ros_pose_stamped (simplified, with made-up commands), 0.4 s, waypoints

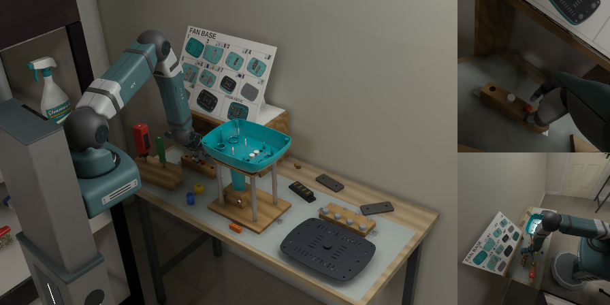R 578 177 60, 4 21 -98, 100 3 5, 17, tips 15 24 125, 15 69 126, 6 43 74. Base. Camera -513 -1163 1194, 57 62 -54, 70 -71 -7
pose: {position: {x: 0.5783, y: 0.1774, z: 0.0602}, orientation: {x: -0.692, y: -0.714, z: -0.091, w: 0.059}}
gripper: {position: 0.0169}
thumb: {thumb_x: 0.0152, thumb_y: 0.0244, thumb_z: 0.1246}
index: {index_x: 0.0153, index_y: 0.0693, index_z: 0.1258}
middle: {middle_x: 0.0061, middle_y: 0.0434, middle_z: 0.0741}
base: {forward: 0.0000, left: 0.0000, turn_left: 0.000}

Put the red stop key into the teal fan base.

pose: {position: {x: 0.5783, y: 0.1775, z: 0.0541}, orientation: {x: -0.691, y: -0.714, z: -0.092, w: 0.059}}
gripper: {position: 0.0045}
thumb: {thumb_x: 0.0153, thumb_y: 0.0324, thumb_z: 0.1247}
index: {index_x: 0.0163, index_y: 0.0583, index_z: 0.1259}
middle: {middle_x: 0.0061, middle_y: 0.0434, middle_z: 0.0742}
